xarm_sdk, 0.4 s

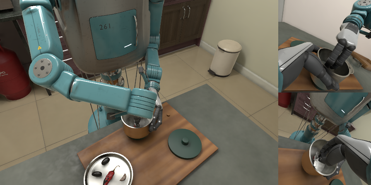R 449 -65 90, 0 0 -100, -88 48 0, 14, tips 15 32 124, 24 60 125, 7 62 125. L 453 -52 76, 29 -89 -34, -95 -31 0, 96, tips 15 22 118, 22 -105 125, 5 -100 126. Base. Camera 818 -258 633, -62 34 -70, 47 88 0
right.set_servo_cartesian([448.5, -65.1, 90.5, 179.7, 0.1, -118.5])
right.set_gripper_position(122)
right.move_thumb(14.6, 32.1, 124.0)
right.move_index(23.7, 59.5, 125.2)
right.move_middle(6.6, 62.2, 125.0)
left.set_servo_cartesian([452.9, -52.2, 75.7, -179.6, -70.0, -72.5])
left.set_gripper_position(850)
left.move_thumb(15.3, 21.7, 118.0)
left.move_index(22.0, -104.8, 124.6)
left.move_middle(4.8, -99.9, 126.5)
base.move(0.0, 0.0, 0.0)

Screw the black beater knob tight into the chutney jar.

right.set_servo_cartesian([448.9, -65.6, 91.2, 180.1, -0.1, -70.8])
right.set_gripper_position(2)
right.move_thumb(17.6, 55.8, 114.9)
right.move_index(21.2, 46.6, 120.4)
right.move_middle(6.0, 50.4, 120.0)
left.set_servo_cartesian([452.6, -52.4, 75.2, -180.1, -69.8, -72.2])
left.set_gripper_position(836)
left.move_thumb(12.7, 10.4, 120.9)
left.move_index(20.5, -86.9, 129.0)
left.move_middle(4.7, -90.4, 126.5)
